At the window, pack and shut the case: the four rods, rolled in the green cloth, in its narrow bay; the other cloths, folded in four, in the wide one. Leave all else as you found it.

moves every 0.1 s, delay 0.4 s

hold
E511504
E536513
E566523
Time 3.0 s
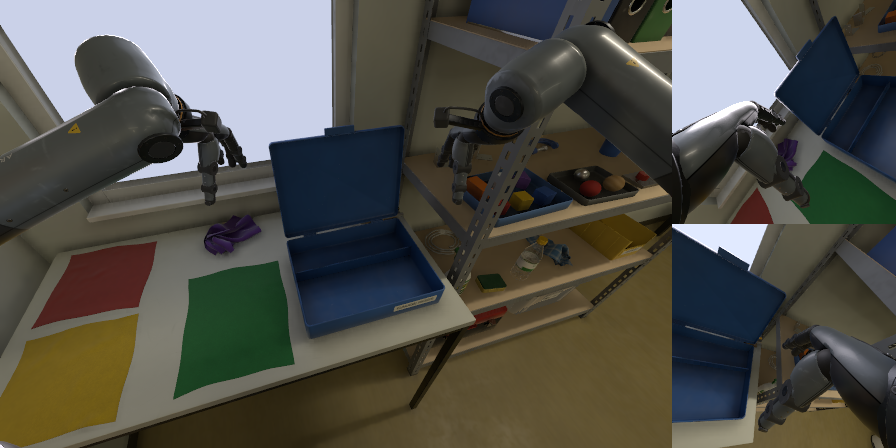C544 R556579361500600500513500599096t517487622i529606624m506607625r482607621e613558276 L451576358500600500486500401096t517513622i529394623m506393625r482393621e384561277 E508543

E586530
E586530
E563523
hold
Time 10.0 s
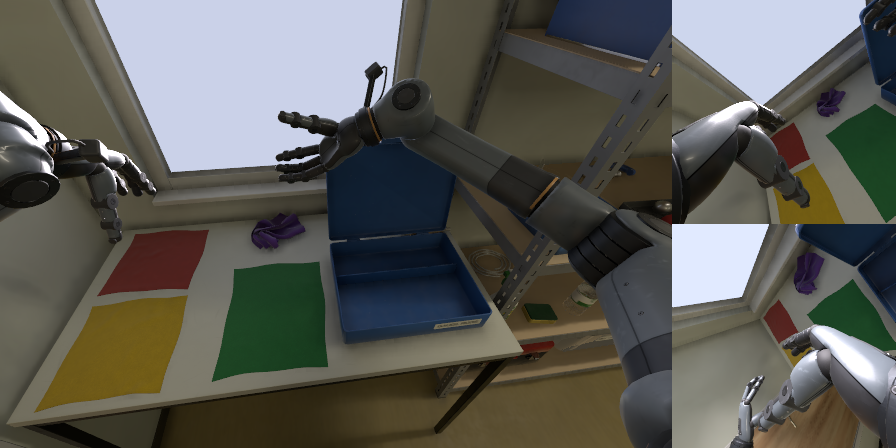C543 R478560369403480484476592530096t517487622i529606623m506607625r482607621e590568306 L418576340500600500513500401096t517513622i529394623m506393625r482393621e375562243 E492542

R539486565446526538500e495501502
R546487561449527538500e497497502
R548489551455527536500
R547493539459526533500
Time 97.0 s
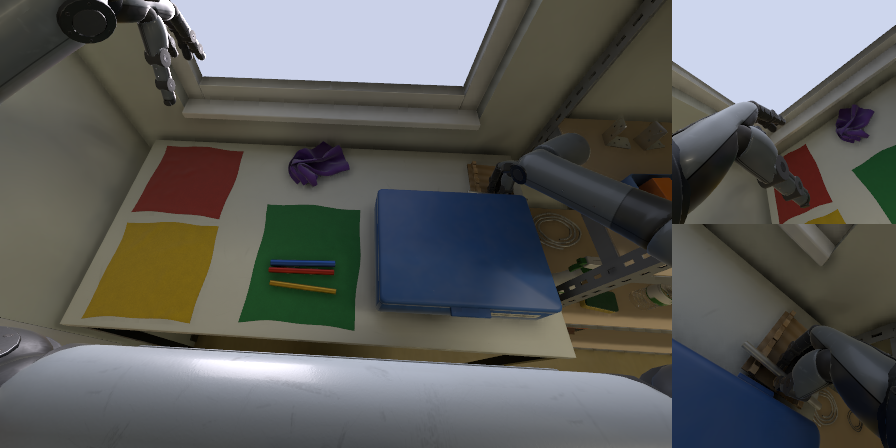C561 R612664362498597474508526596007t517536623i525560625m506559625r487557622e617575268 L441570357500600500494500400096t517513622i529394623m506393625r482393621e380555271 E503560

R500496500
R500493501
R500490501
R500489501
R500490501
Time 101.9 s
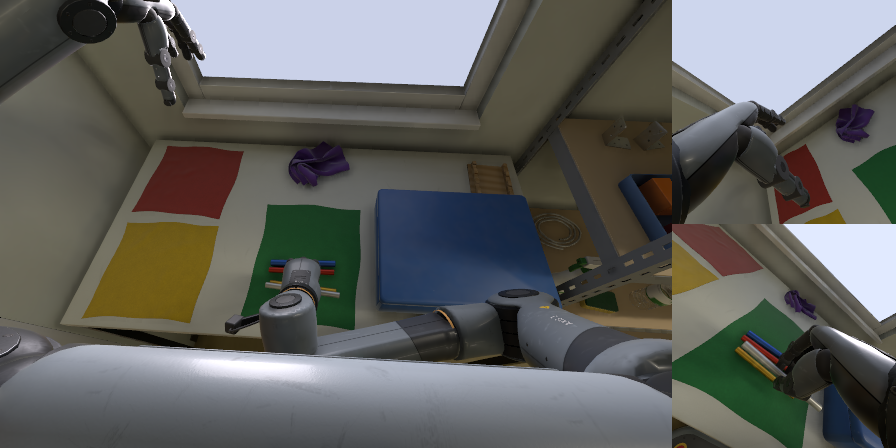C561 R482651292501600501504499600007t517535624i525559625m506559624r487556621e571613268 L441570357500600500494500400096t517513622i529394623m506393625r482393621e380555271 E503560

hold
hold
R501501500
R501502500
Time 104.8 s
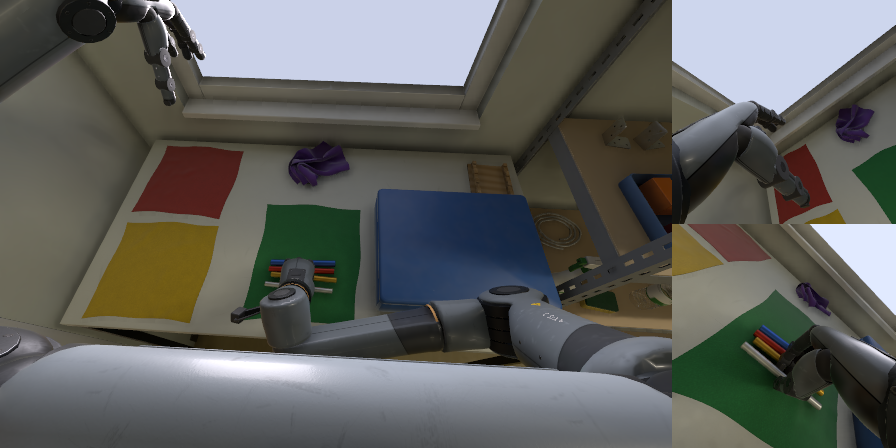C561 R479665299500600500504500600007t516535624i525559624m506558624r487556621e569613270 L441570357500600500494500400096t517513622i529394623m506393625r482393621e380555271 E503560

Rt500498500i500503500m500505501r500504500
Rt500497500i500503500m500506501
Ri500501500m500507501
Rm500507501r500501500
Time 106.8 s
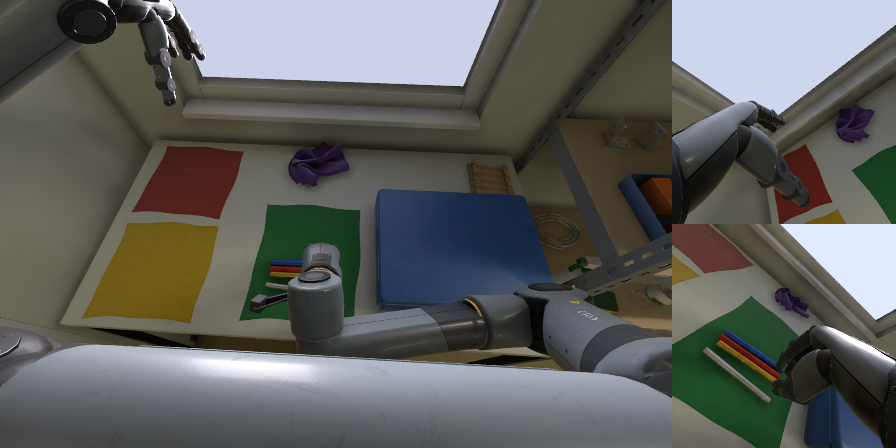C561 R493645298500600499504501600016t517530623i525563625m506563625r486563621e582609269 L441570357500600500494500400096t517513622i529394623m506393625r482393621e380555271 E503560

hold
B496500500
B485500500
B469500500
B455500500
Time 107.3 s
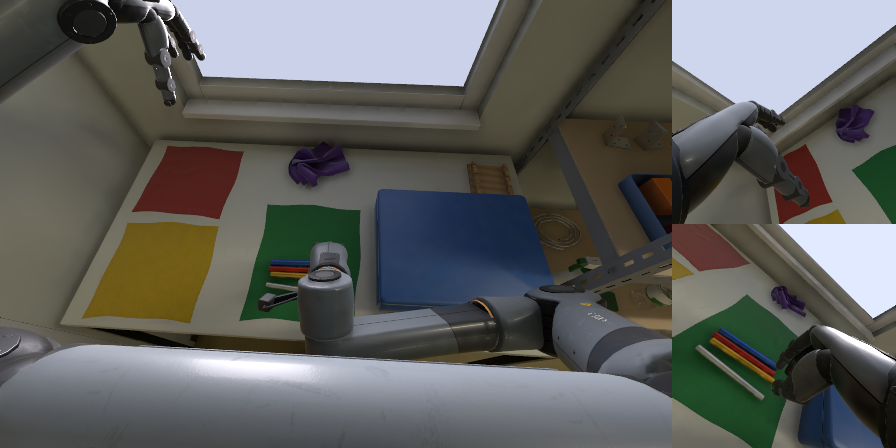C561 R495645298500600499505501600016t517530623i525563625m506563625r486563621e584609268 L441570357500600500494500400096t517513622i529394623m506393625r482393621e380555271 E503560

B447500500
B446500500
B450500500
B461500500
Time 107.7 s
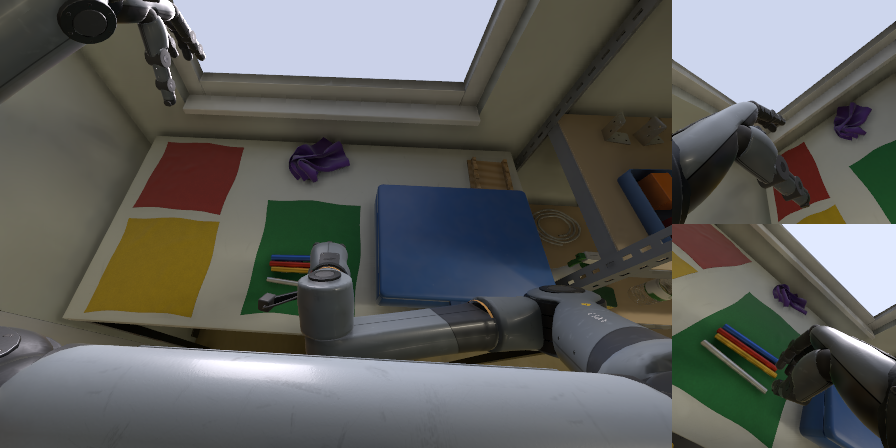C561 R495645297500600498505502600016t517530623i525563625m506563625r486563621e584609266 L441571357500600499494499400096t517513622i529394623m506393625r482393621e380555268 E503560

B476500500
B490500500
hold
hold
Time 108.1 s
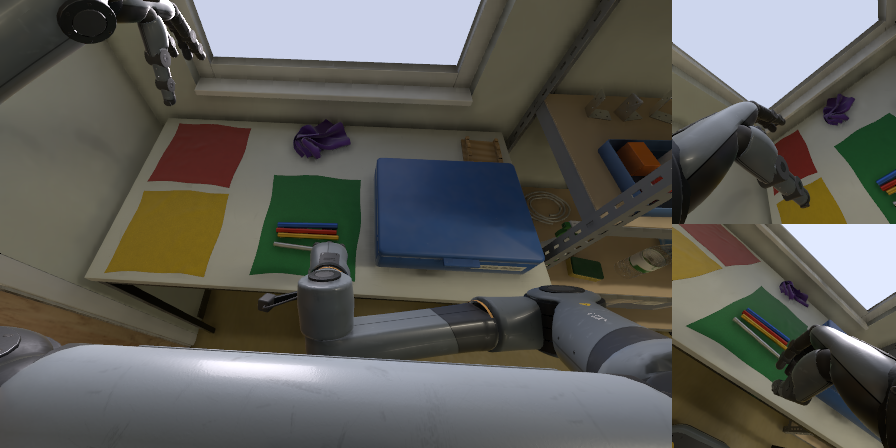C560 R495644299500600500505500600016t517530623i525563625m506563625r486563621e584609270 L441570358500600501494501400096t517513622i529394623m506393625r482393621e380555273 E503560

hold
hold
hold
E508496
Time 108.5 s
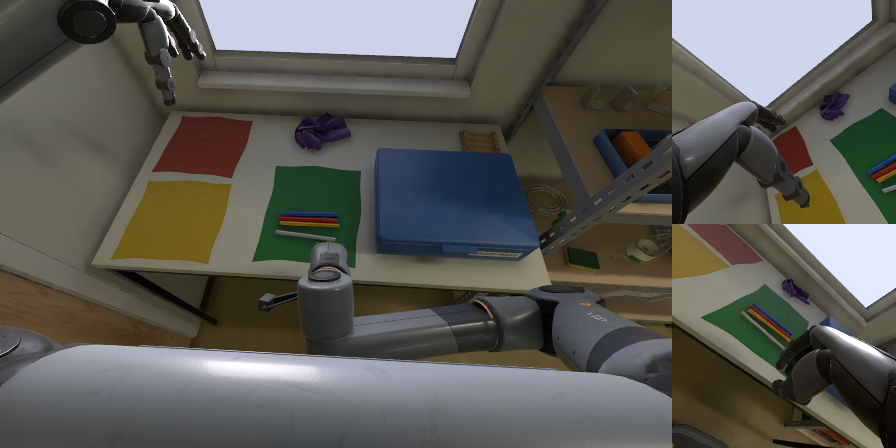C560 R495645298500600499505501600016t517530623i525563625m506563625r486563621e584609269 L441570357500600500494500400096t517513622i529394623m506393625r482393621e380555271 E503560

E522488
E531482
E526485
hold
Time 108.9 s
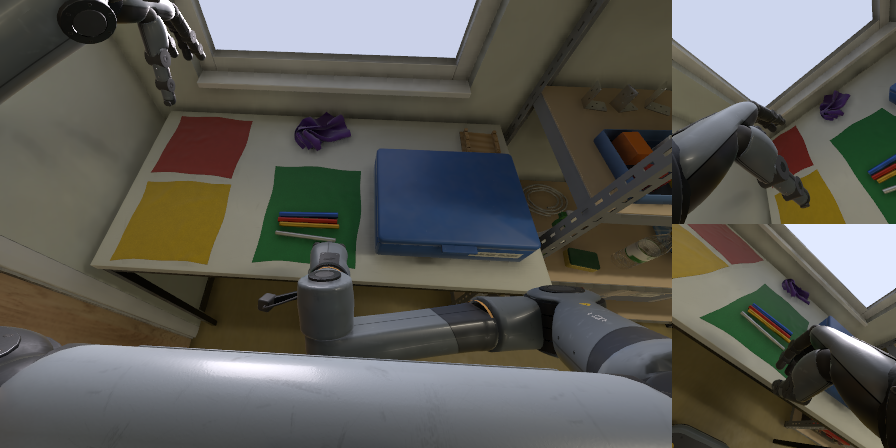C560 R495645298500600499505501600016t517530623i525563625m506563625r486563621e584609269 L441570357500600500494500400096t517513622i529394623m506393625r482393621e380555271 E503560

hold
hold
hold
hold
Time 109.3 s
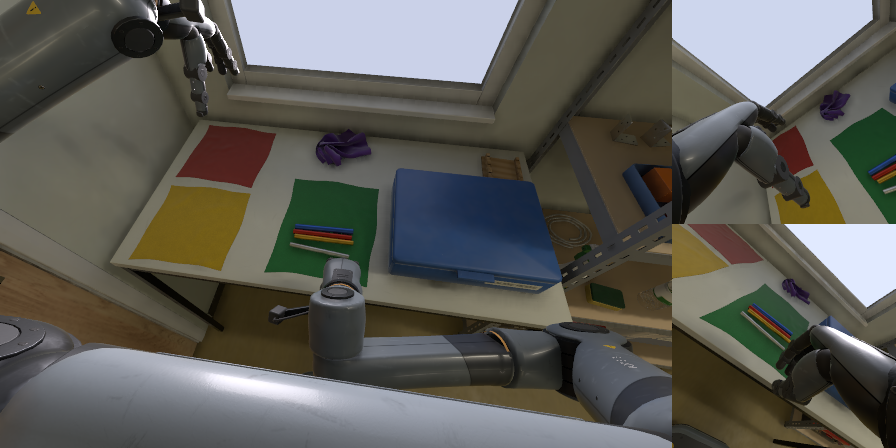C558 R501646298500600499514501599016t517530623i525563625m506563625r486563621e587610260 L452571361500600500485500401096t517513622i529394623m506393625r482393621e384556280 E508557

hold
R501500501t500498500i500503500m500503500r500503500 L500505498t500498501i500502501m500502500r500502500
R502500502t500493500i501507500m500507500r499507500 L501511495t500493502i499507501m500508500r501508500
R504500504 L502517492t500489501i499511501m500512500r501512500
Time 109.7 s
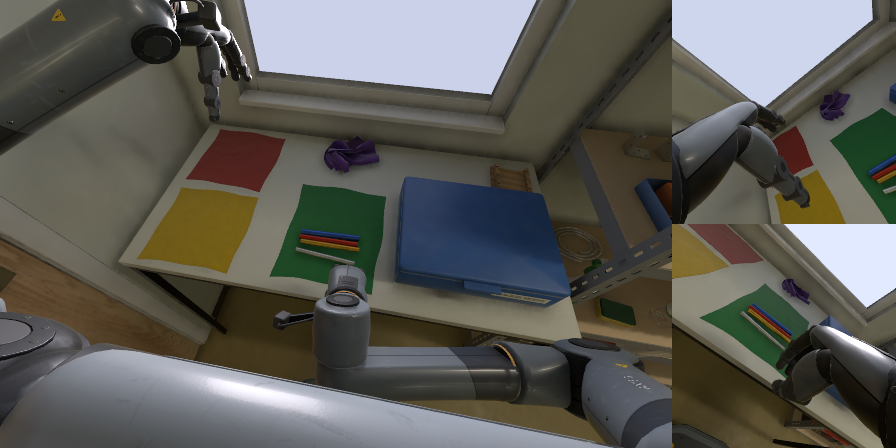C557 R504646297500600499517501599016t517530623i525563625m506563625r486563621e588610257 L457571363500600500482500402096t517513622i529394623m506393625r482393621e386557284 E510556

R505500505501501500500 L503522491t500490501i499512500m500512500r501512500
R506501506 L503528489t500488500i499512500m500512500r501512500
R507501507 L503532487501501500500t500489500i499512500m500512500r501512500
R507502507 L503533486t500488500i499512500m500512500r501512500
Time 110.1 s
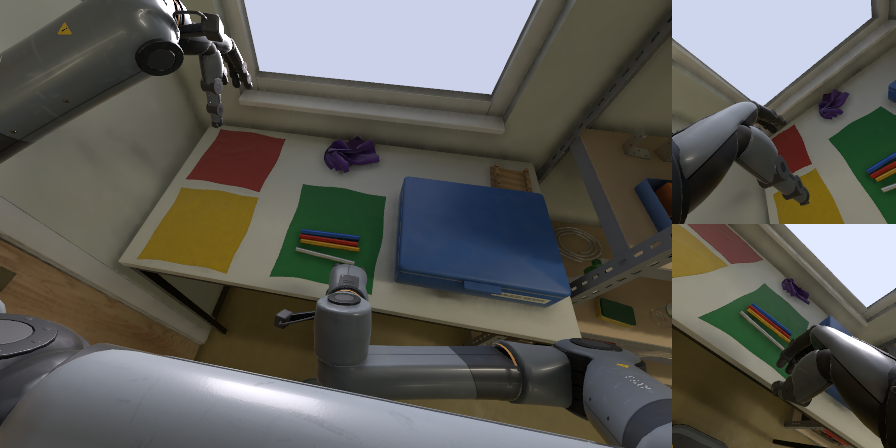C557 R504646298500600499517501599024t517527623i525567625m506567625r486567621e588610257 L457575361500600500482500402094t517509623i529399625m506398625r482398621e385557283 E510556

R507502507501501500500 L504533485t500488500i499512500m500512500r501512500
R507502507 L504533486t500489500i499512500m500512500r501512500
R507503507 L504533486t500490500i499510500m500511500r501511500
R507504508 L504533486t500491500i500505500m500505500r500505500
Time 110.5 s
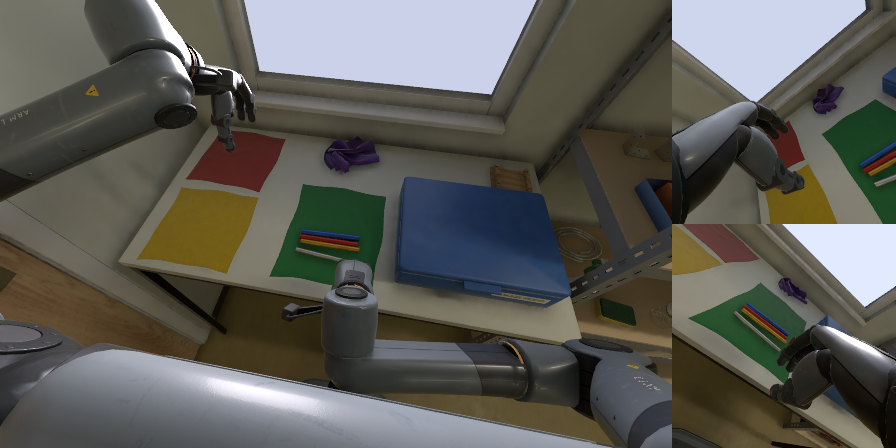C557 R507646301500600500518500598030t517523623i526570625m506570625r485570621e590609257 L458587356500600501481501402064t517494624i527415625m506413625r484414621e383560278 E510556

R506504507 L504533485501501500500t500501500i500501500m500501500r500503500
R506503507501501499500 L504534485t500493499i499506499m500503499
R506504507 L504534485t500499500i500501500m500502500
R505504508 L504533486t500494499i500503500m500502500r500501500
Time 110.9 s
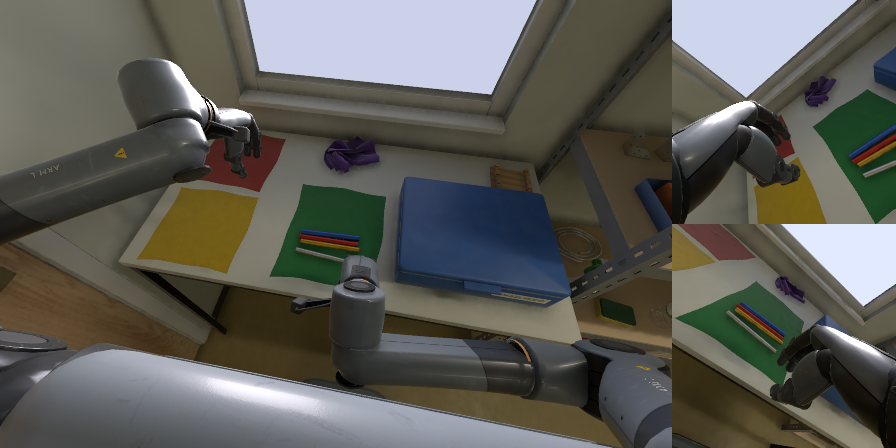C557 R510648304500600501519499598030t517523623i526570625m506570625r485570621e593608257 L459600351500600501481501402040t517483624i526427625m506426625r485426621e381565273 E510556

R505505508e505496502 L504533486t501487497i500506498m500504499
R505505507e505495502 L505533486t500499500i500499500m500501500
R505506506e504497501 L505533486m500500501
R505506507501500500500 L505533485t499507502m500498501
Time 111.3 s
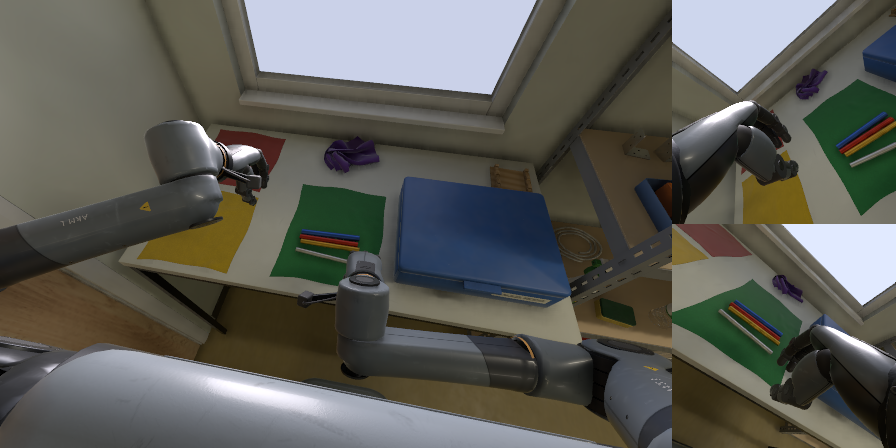C557 R512650307501600501520498598030t517523623i526570625m506570625r485570621e594607256 L461616344500600502480502402030t517477623i525432624m506430624r485429621e381571268 E510556

R504507507 L504533485
R503507506 L504532485
R503507506 L504533485
R504508506 L504533485e505514487
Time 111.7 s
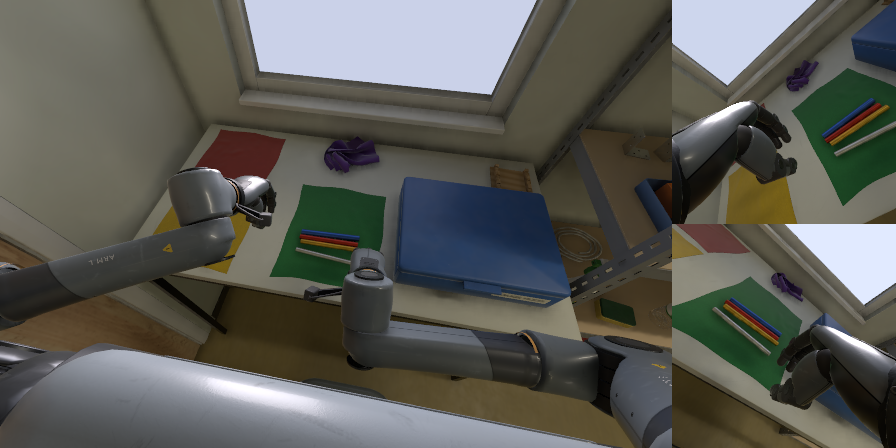C557 R515652310501600502520498598030t517523623i526570625m506570625r485570621e596606257 L463630338500600502480502402027t517474623i526431624m506431625r485430621e382578263 E510556

R503508505 L505532485e505513488
R502508504 L504529486
R501506503 L504525489
R501504503 L503519492
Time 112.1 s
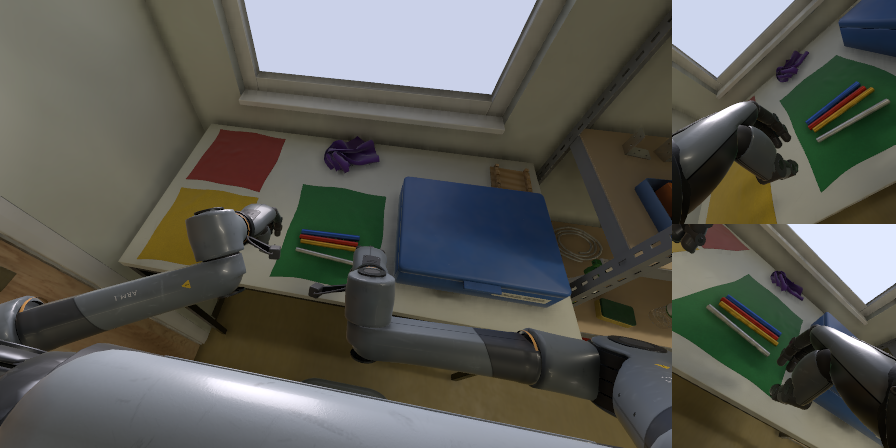C557 R516655313501600502520498598030t517523623i526570625m506570625r485570621e596605257 L465645332500600502480502402030t517477624i526431625m506430625r485430621e384585257 E510556

R501503502 L502513494
R501502501 L501506496
L500502499501500500500
hold
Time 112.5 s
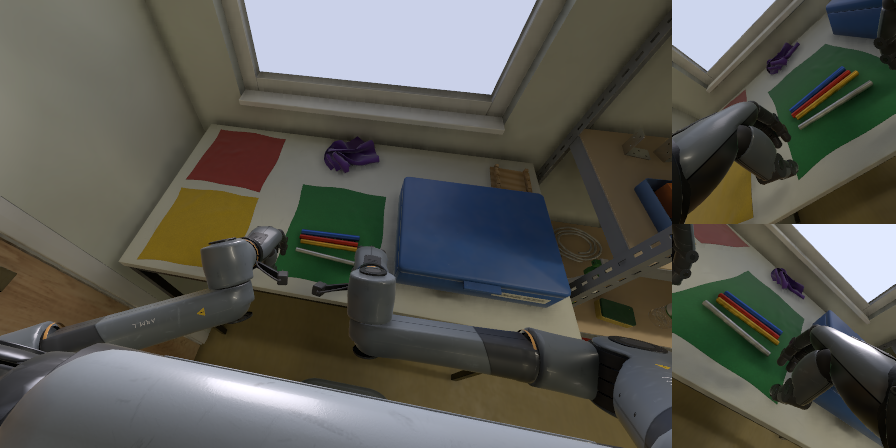C557 R517658315501600502520498598030t517523623i526570625m506570625r485570621e596605257 L467657326500600502480502402030t517477624i526431625m506430625r485430621e387591253 E510556

L500500500
L500500500
R500502500 L500502500
R500505499 L500505500
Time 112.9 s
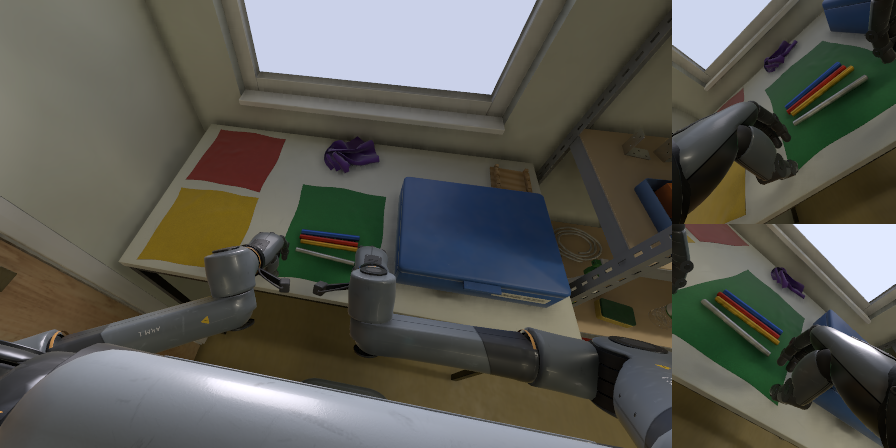C557 R517659315501600502520498598030t517523623i526570625m506570625r485570621e597605257 L467659325500600503480503402030t517477624i526431625m506430625r485430621e388593251 E510556

R499508499 L500508500
R499510499 L500510500
R500511498 L500511500
R500511498 L501511500
R500509499 L501509501
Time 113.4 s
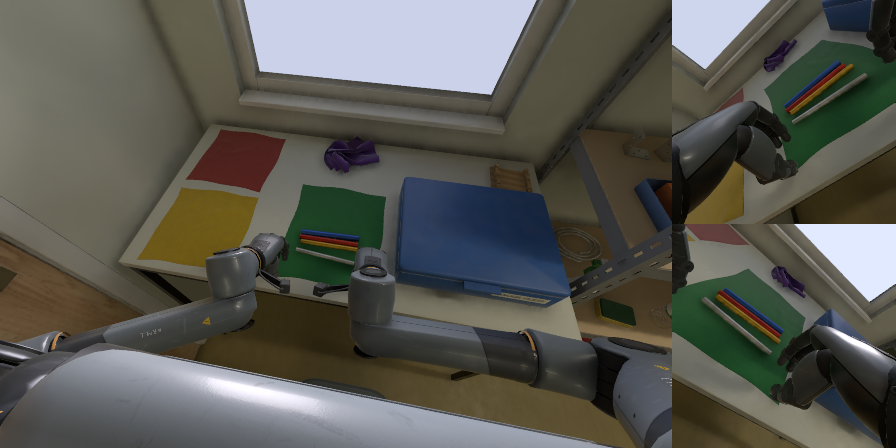C557 R517661315501600502520498598030t517523623i526570625m506570625r485570621e596605256 L467661325500600503480503402030t517477624i526431625m506430625r485430621e388594251 E510556

R500506500 L500505501
R500503500
L500501500
hold
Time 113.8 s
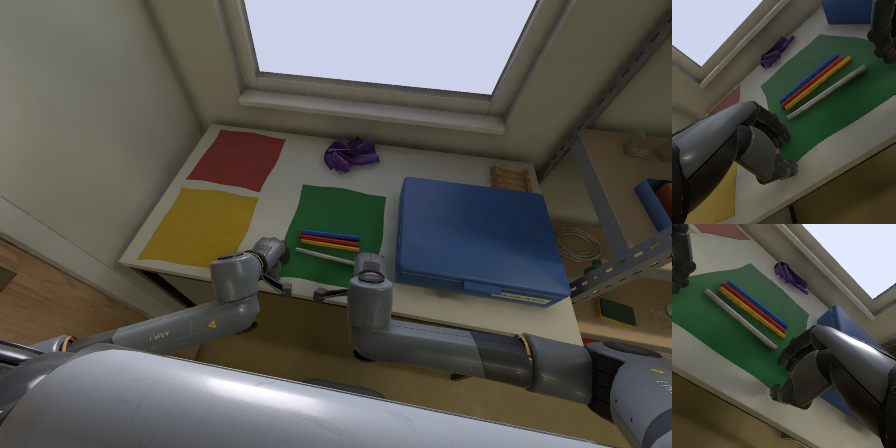C557 R517665315501600502520498598030t517523623i526570625m506570625r485570621e596607255 L467665325500600503480503402030t517477624i526431625m506430625r485430621e390596250 E510556

hold
hold
R500501500 L500501500
R500503500 L500502500
R500503500 L500503499
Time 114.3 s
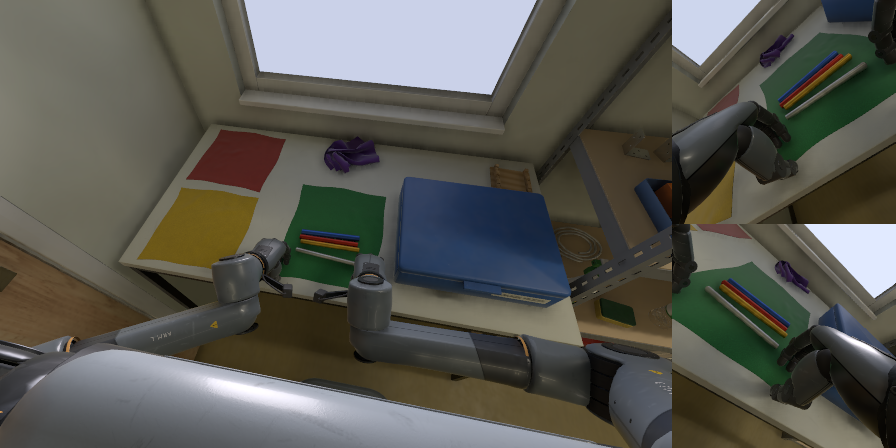C557 R517666315501600502520498598030t517523623i526570625m506570625r485570621e595607255 L467666326500600503480503402030t517477624i526431625m506430625r485430621e390597250 E510556

R500503500
R499503500
R500504500 Lt501500500
R500503500
hold
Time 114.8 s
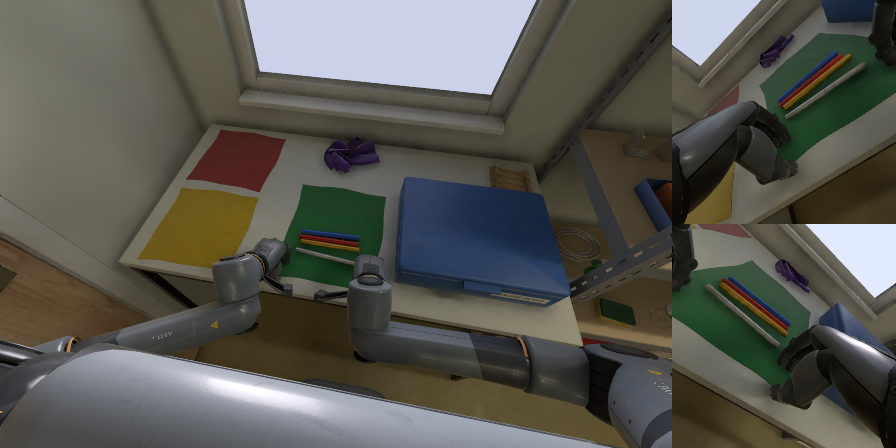C557 R517667315501600502520498598030t517523623i526570625m506570625r485570621e595607255 L467667326500600503480503402030t516476624i526431625m506430625r485430621e390597250 E510556

Rt501500501 Lt501501500
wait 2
Rt501505500i500495500m500495500r500495500 Lt501495500i500504500m500506500r500505500
R500503500t501506500 L500503500
Ri500495500m500495500 Li500505500m500506500r500505500
R501502501t501506500i499495500m500495500r500495500 Lt500495500i500505500m500506500r500505500
Rt500506500i500495500m500495500r500496500 Lt500495500i500504500m500506500r500505500
Rt500506500i499495500m500495500r500495500 Lt501494500i500505500m500506500r500505500
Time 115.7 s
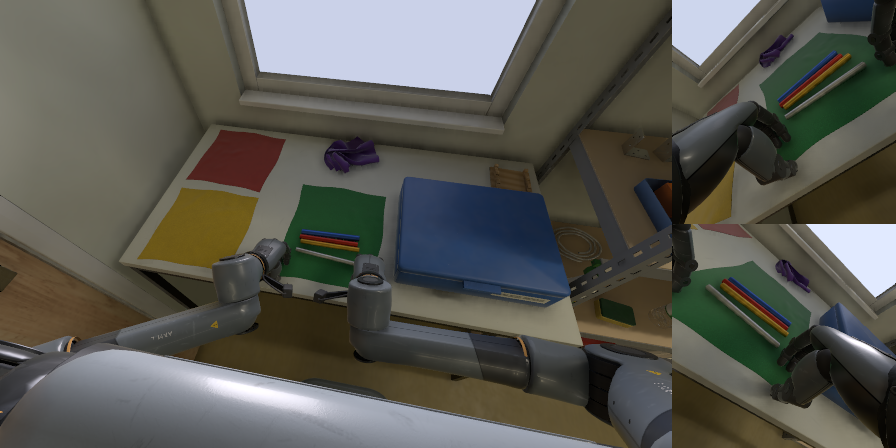C557 R517667315500600502520498598028t516524624i526569625m506569625r485569621e595607255 L467667326500600503480503402029t516476623i526431625m506431625r485431621e390597250 E510556

Rt500507500i499494500m500494500r500495500 L499503501500500500500t501493500i500505500m500506500r500505500
Rt500507500i499494500m500494500r500495500 Lt501492499i500505500m500506499r500505500
Rt500507500i499494500m500494500r500495500 L499502502t501492499i500505500m500506499r500505500
Rt500508499i499494500m500494500r500495500 Lt500492499i500505500r500506500
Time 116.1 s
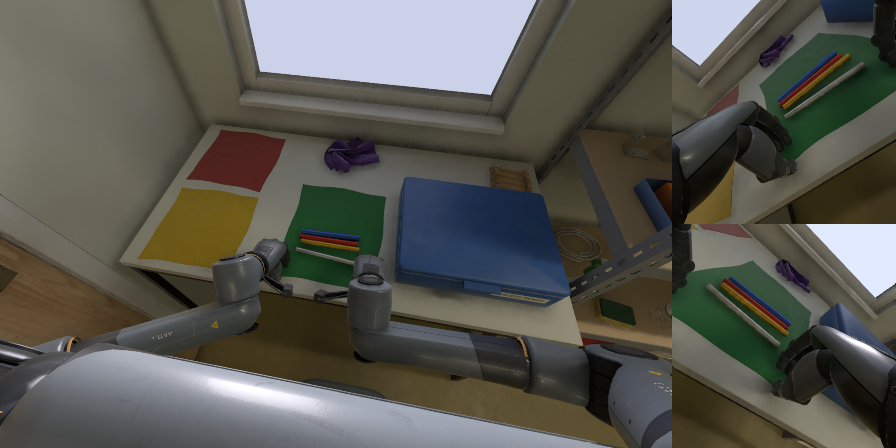C557 R517667315500600502520498598017t517529624i525562625m506562625r486563621e595607255 L467667326500600503480503402019t516474624i525437625m506439625r486437621e390597250 E510556

R500503501t500508499i499494500m500494500r500495500 L500502501i500505500r500505500
Rt501508499i499493499m500494500r500495500 Lt500495500i499506500m500504500r501506500
Rt501507499m500495499r500495500 L500502500t500495500i499506499r501506500
Rt501508498m500498498r500495500 L500503500t500495500i499506499m500504500
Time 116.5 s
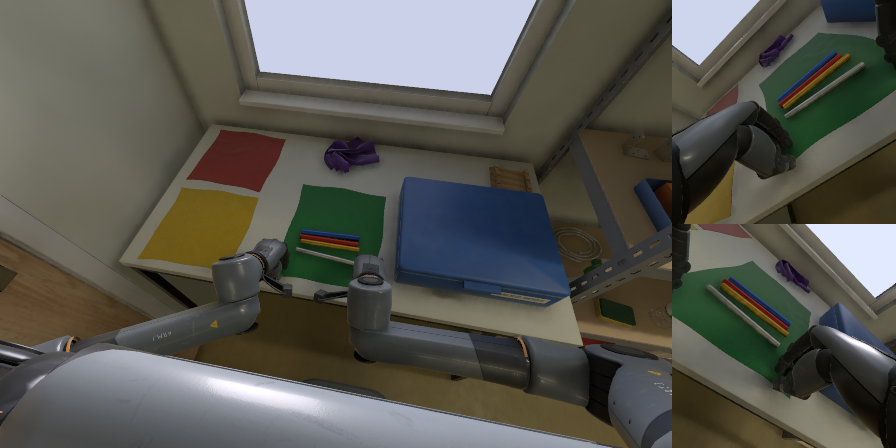C557 R517667315500600502520498598006t516534625i524556625m506556625r486558621e595607255 L467667326501600502480502402009t517469624i524442625m506445625r487443621e390597251 E510556

R501503500t502517494i499490496m500495497 Lt500494500
Rt504526489i499484493m500493496 Lt501493500m500502500
R501503501t504528487i499482492m500492496 Lt501492499
Rm500492496 Lt502487496i499507498m500504498
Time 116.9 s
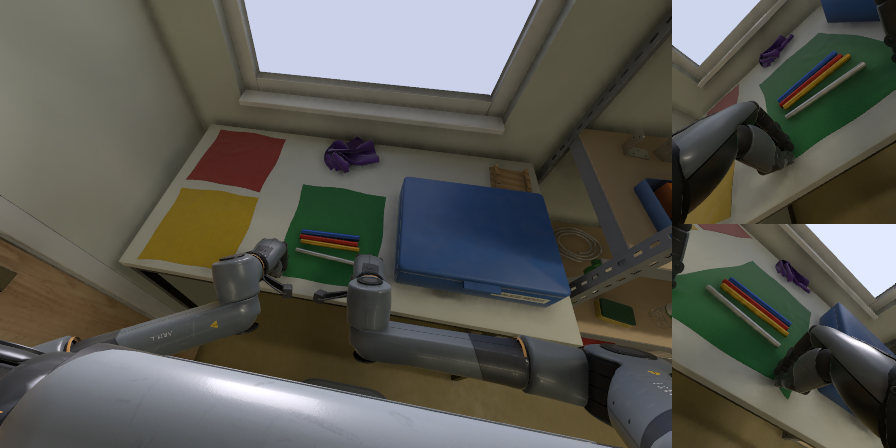C557 R516667315500600502520498598000t516540625i524550625m506549625r487551621e595607255 L467667326501600503480503402000t516462624i524449625m506451624r487450621e390597250 E510556

L499503501t503477491i499513495m500507496
Lt504470486i499518492m500510495
R501503501 Lm500509495
hold
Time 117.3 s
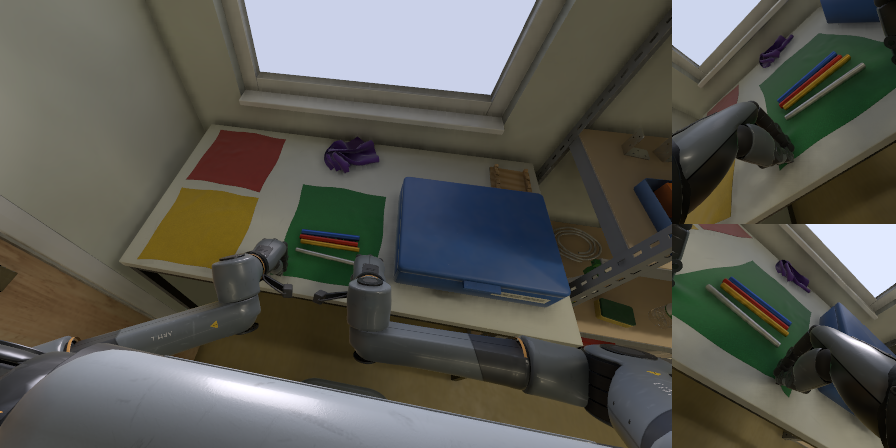C557 R517668315500600502520498598000t515543624i524550625m506549624r487548621e595607255 L467667326501600503480503402000t516460625i524449625m506451625r487453621e390597250 E510556

hold
L500503500
hold
hold
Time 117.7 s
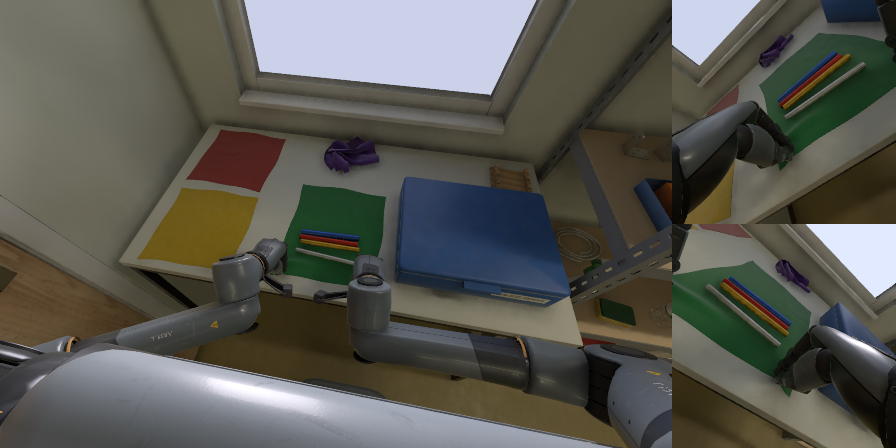C557 R517668315500600502520498598000t515543623i524550625m506549625r487548621e595607255 L467667326501600503480503402000t515457624i524450625m506452625r487453621e390597250 E510556

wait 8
R501502501t504522490i499487494m500495497r500502500 L499502501t504477489i499513494m500506496r500497500
R501500501t503504497i500502500m500507500r499508500 L500501501t503495496i500497500m500491501r499492500
R500498502t501482501i502518501m500516501r498520502 L500498502t501515500i502483501m500478502r498478500
R500496503t501477500i502522500m500525502r498523501 L501496502499500500500t502521501i502479501m500478501r498476500
R500495504499500500500t501478501i502520500m500518500r499516500 L501496503498500500500t500523501i502482500m500486499
R500496504497500501500i501511499m500511499r499508499 L501497504497500500500t500514500i501489499m500492498
R500497505497500501500t500495500m500503499r500504499 L501498504497500501500
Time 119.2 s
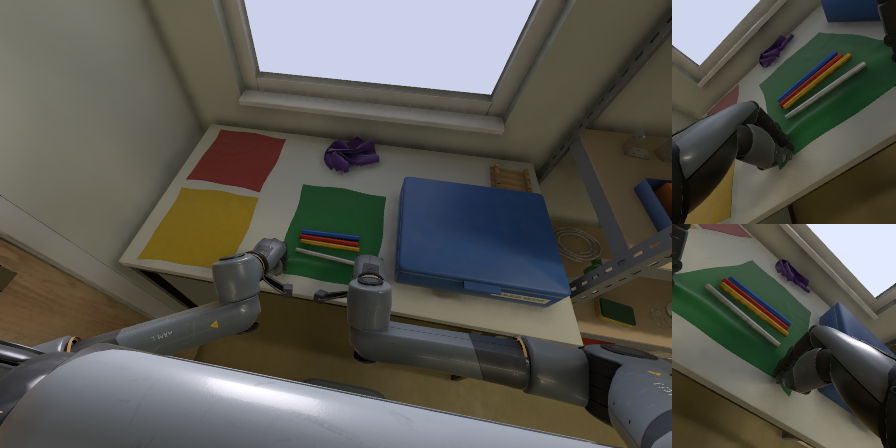C557 R517667315501600502520498598000t516543623i524552625m506552624r487552621e595607255 L467667326500600503480503402000t516457623i524448625m506448625r487448621e390597250 E510556

R500499505497500501500 L502499504497500501500
R500500504497500500500 L502499503497500500500
R500499503498500500500r500501500 L501499503498500500500
R500499502 L500500502498500501500
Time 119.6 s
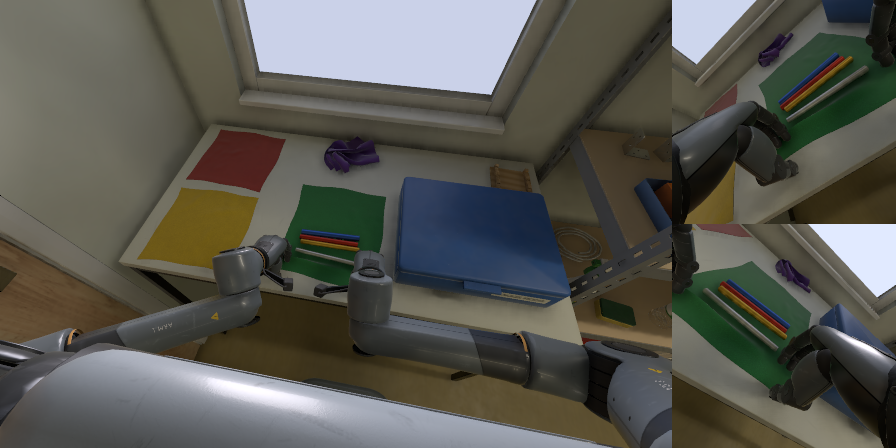C557 R517666316500600499520501598036t517521624i526573625m506573625r485572621e595607256 L468665327500600499480499402035t517479624i526428625m506428624r485426621e390596252 E510556

R501500501499500501500 L500500501
L500500501
hold
hold
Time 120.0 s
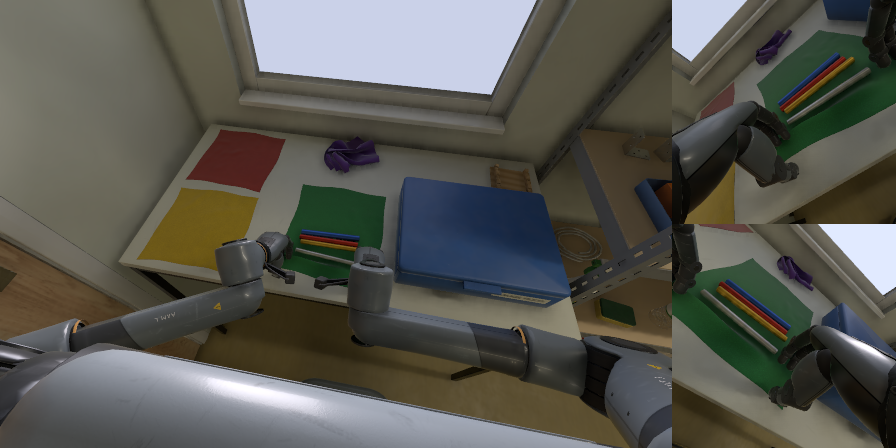C557 R517665318499600496520504598038t517520624i526574625m506574625r485574621e594607257 L468665328500600496480496402038t517480623i526426625m506426624r485426621e391596255 E510556

L500500500
Rt500503500i500498500m500497500r500497500 Lt500497500i500503500m500502500r500503500
R499500499t500505500i500496500m500494500r500495500 Lt500495500i500505500m500504500r500505500
R499500497499500500500t500505500i500496500 L500501501m500504500
R499500495498500500500i500499500m500499500 L500501502499500500500i500501500m500501500r500505500
R499501494t501510498i500495499m500498499 L500502502t501489498i500505499m500502500r500505500
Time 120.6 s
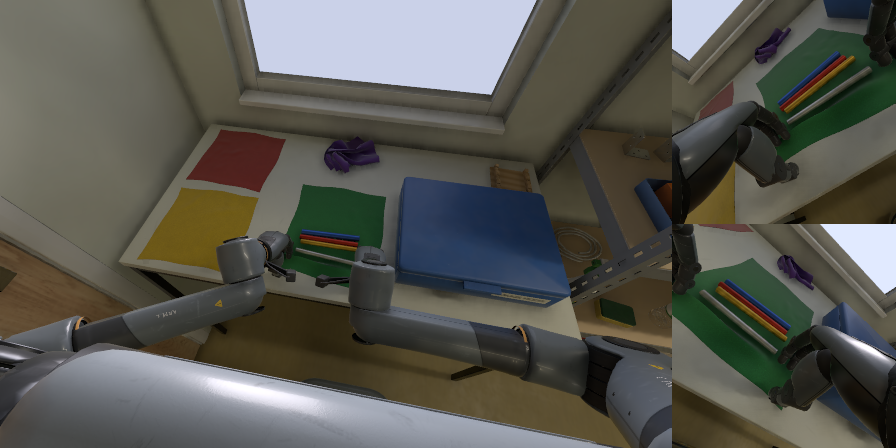C557 R517665318499600495520505598038t517519624i526574625m506574625r485574621e595606257 L468665329499600495480495402038t517480623i526426625m506426624r485426621e391597256 E510556

R499502494t500501500i500499500m500499500 L500502502t500499500i500501500m500500501r500502500
R499503495t500506498i500496499m500497499 L500502502t501493499i500505499m500503500r500503500
R500503496499500500500t499496501i500501501m500501500 L500501502499500500500t500505501i500498500m500501500r500497500
R500503498m500501500
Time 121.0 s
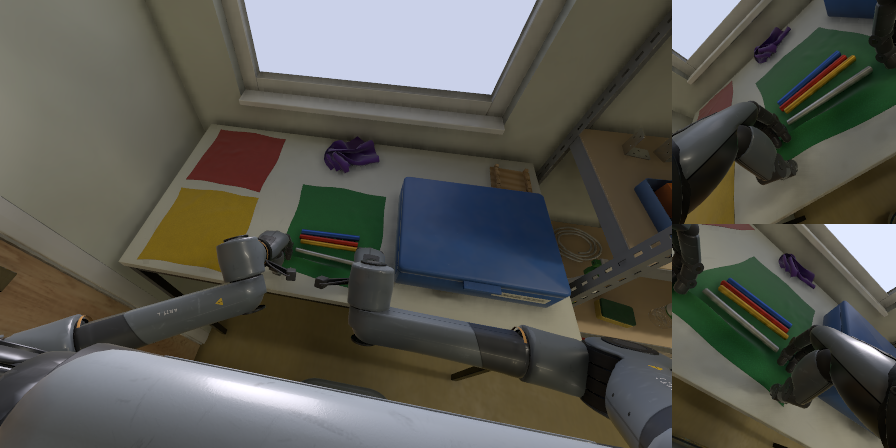C557 R516665316499600494520507598029t517525624i526570625m506569625r485569621e595607257 L468665329499600494480494402029t517475623i526431625m506430624r486432621e391597256 E510556

Li500497501
hold
hold
hold
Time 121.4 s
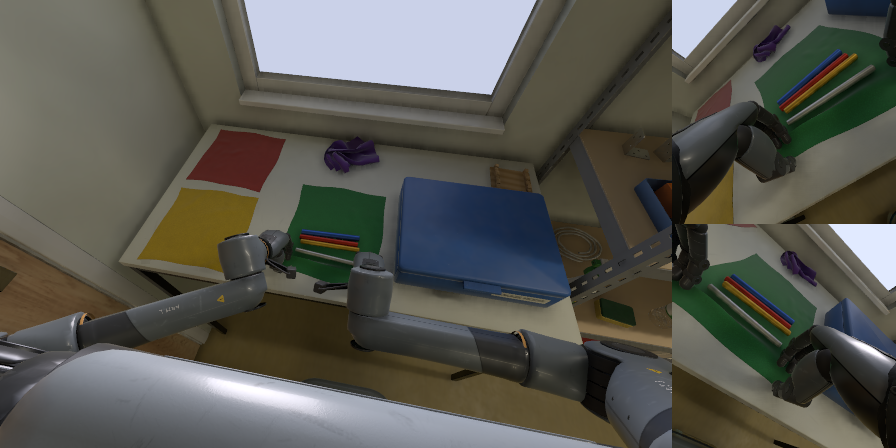C557 R516667314499600493520507598023t517528623i525568624m506568624r485569621e594607256 L468666330499600493480493402023t517472623i525433624m506432625r486433621e392597257 E510556

R500501500 L500502500
R500503500 L500503500
R500504499 L500504499
R500504499
L500504499
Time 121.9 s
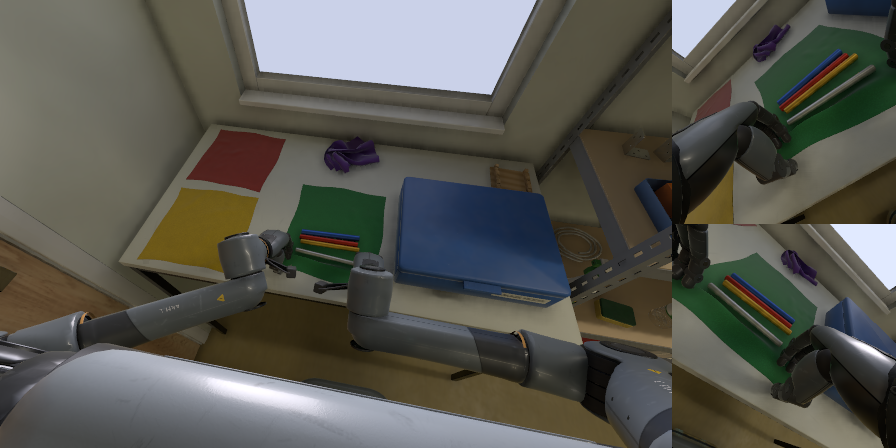C557 R516667314499600493520508598027t516525624i526569625m506569624r485569621e594607256 L468666330499600493480493402027t517475624i525431625m506432625r485431621e392597257 E510556

hold
hold
Lm500499501
hold
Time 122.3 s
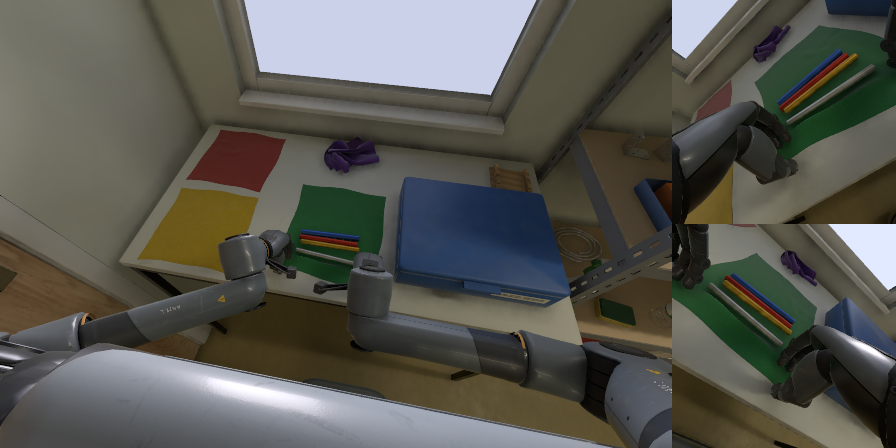C557 R516667315498600493520507598026t516525624i525568625m506569624r485569621e594607256 L468666330499600494480494402027t517475624i525432625m506432624r485431621e392597258 E510556

hold
hold
Li500498500m500498500
hold
Ri500501500
Lm500498501
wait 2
R500504499501500499500 L500504499501500500500
R500504499502500499500 L500504499502500500500
R500503499502500499500 L499504499502500500500i500498501
R501503499502500499500 L499504499502500500500
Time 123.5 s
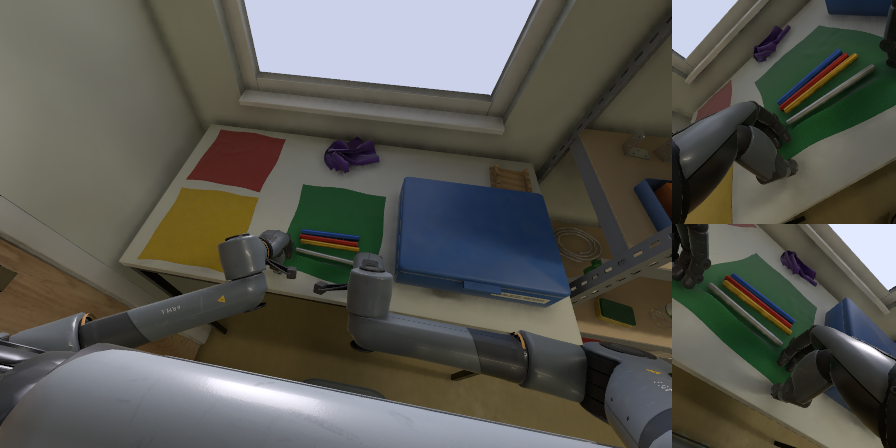C557 R516667315498600494520507598027t516525624i525569624m506569624r485569621e594608256 L468666330499600494480494402027t517475624i525432624m506432624r485431621e392597257 E510556

hold
Lm500498501
R500504500
hold
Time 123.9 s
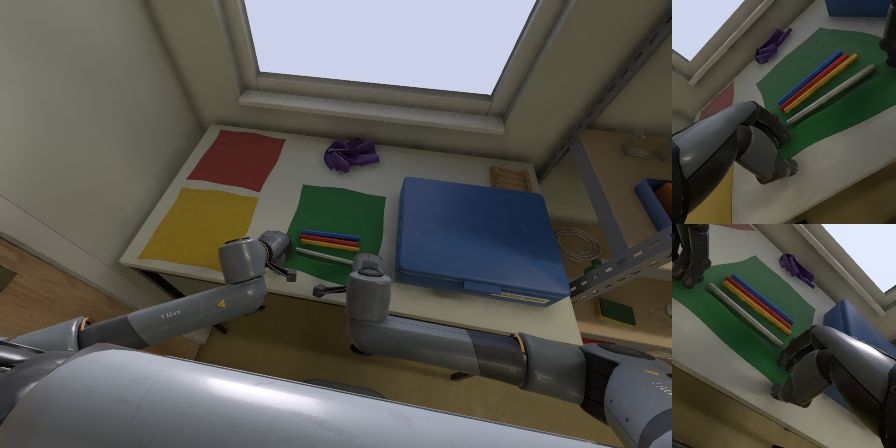C557 R516667315500600497520503598027t516525624i525568624m506569624r485569621e594608256 L468667330499600497480497402027t517475624i525432624m506432624r485431621e392598256 E510556

Rt501500500 Lm500498501
hold
L500504500
hold
Rt500504500i500498501m500497501r500497500 Lt500497500i500503500m500502500r500504500
Rt500505500i500496500m500496500r500495500 Lt500495500i500505500m500505500r500506500
Rt500505500i500496500m500495500
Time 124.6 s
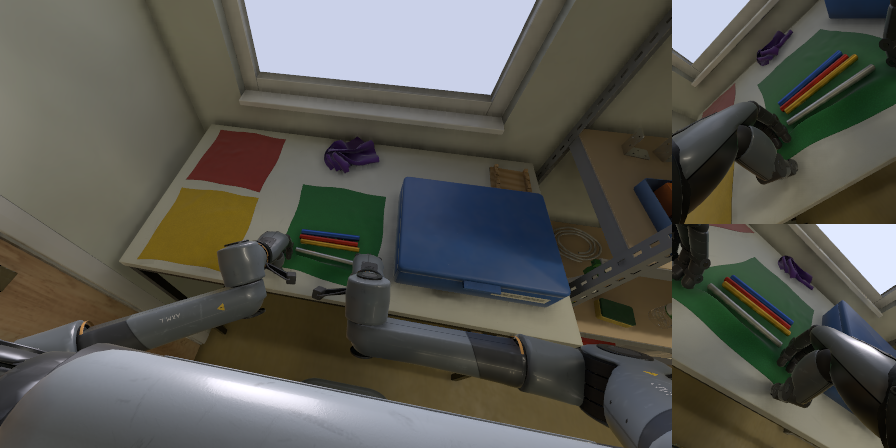C557 R516668315500600498520502598026t517525624i525568624m506568624r485569621e594608255 L468667330499600499480498402027t517475624i525432625m506431625r485431621e392598255 E510556

Rt500505500i499494500m500495500r500495500 Lt500496500i500505500m500505500r501506500
Rt500505500m500495500r500495500 Lt500496500i500505500m500505500r501506500
Rt500505500i500495500m500495500r500495500 Lt500496500i500505500m500505500r501506500
R501504499t500505500i499495500m500495500r500495500 Lt500496500i500505500m500505500r501506500
Rt500505500i500495500m500495500r500495500 Lt500496500i500505500m500505500r501506500
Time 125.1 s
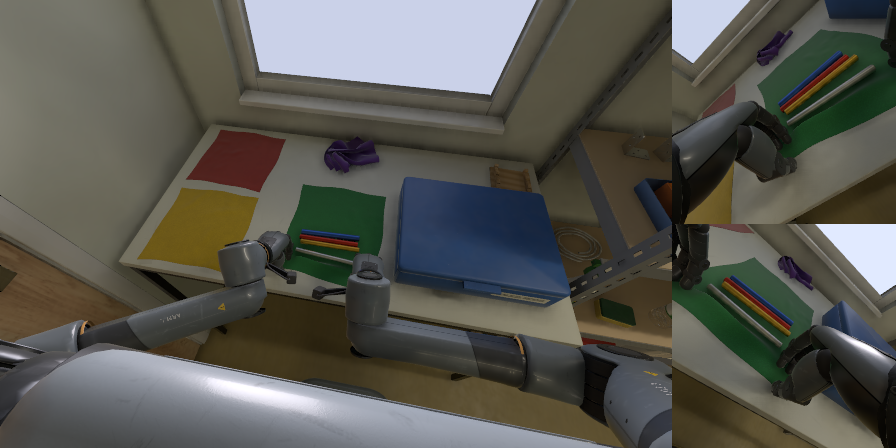C557 R516667315500600499520501598019t517529624i525565625m506565625r486565621e594608255 L468667330499600499480499402020t517471624i525435625m506435624r486436621e392598255 E510556

Rt500506500i500495500m500495500r500495500 Lt499496500i500505500m500504500r501506500
Rt500507500i499494500m500494500r500495500 Lt499496500i500505500m500505500r501506499
R501503499t500507499i499494499m500494499r500495500 Lt500495500i499505500m500505500r501506499
Rt500509499i499494499m500494499r500495500 Lt500495500i499506500m500505500
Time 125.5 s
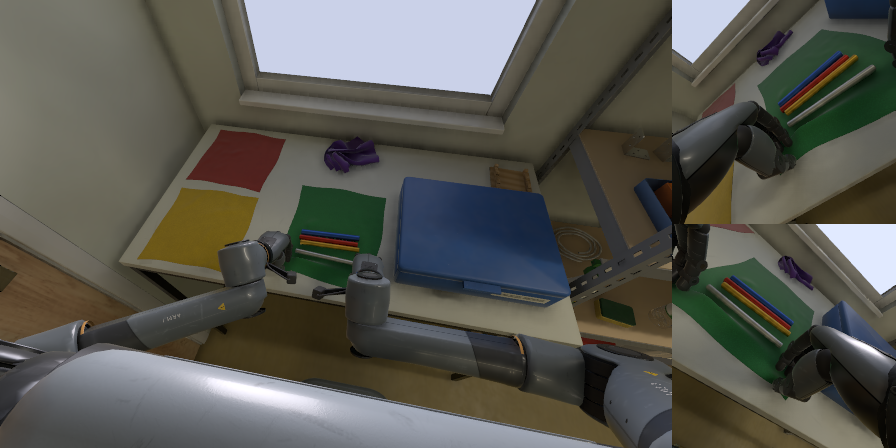C557 R516667315500600498520502598010t517533624i525560625m506560625r486560621e594608255 L469667330500600499480499402011t517468624i525440625m506440624r486442621e392598255 E510556

R501504500t500509499i499494499m500494500r500494500 Lt500495500i499506499m500505500r500502500
Rt501509498i500497499m500498500 Lt500495500m500505500
Rt502519493i499490496m500495497 Lt500494500
R501504500t504529487i499484493m500491495 L499504499t501492498i500504499m500502499
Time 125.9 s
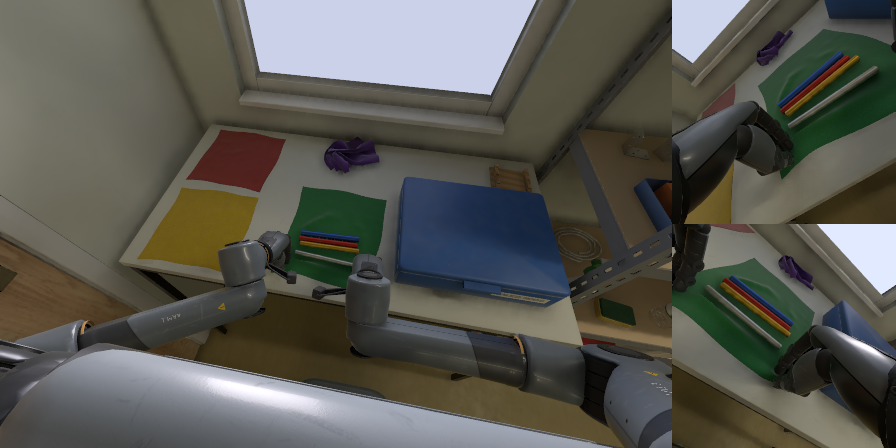C557 R516667314500600498520502598000t516538625i524553625m506553625r487553621e594608255 L469667330500600498480498402000t517462624i524446625m506447624r487450621e392598255 E510556

Rt504531486i499485493m500490495 Lt502482493i499511496m500504497
Lt504473488i499517493m500507496
L499504500t504472487i499518492m500508496
Rt506528488 L499504500
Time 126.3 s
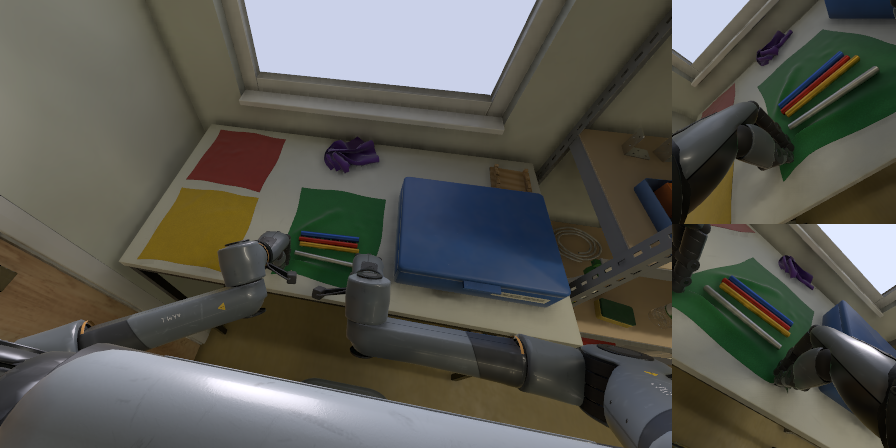C557 R516667315500600498520502598000t516540625i524550625m506551625r487548621e594608255 L469667330500600498480498402000t516460625i524449625m506451625r487452621e392598255 E510556

hold
R501504500
hold
hold
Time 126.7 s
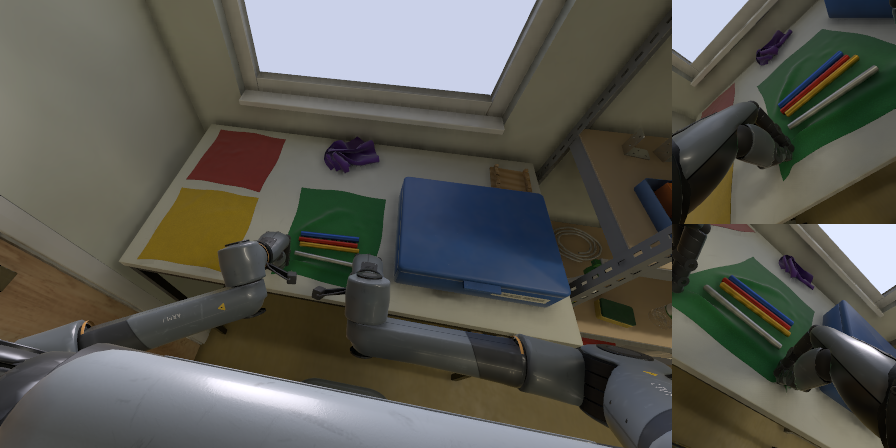C557 R516668314500600498520502598000t515544624i524549625m506548624r487547621e594608255 L469667330500600498480498402000t515457624i524451625m506452624r487452621e392598255 E510556

hold
hold
hold
R501503500
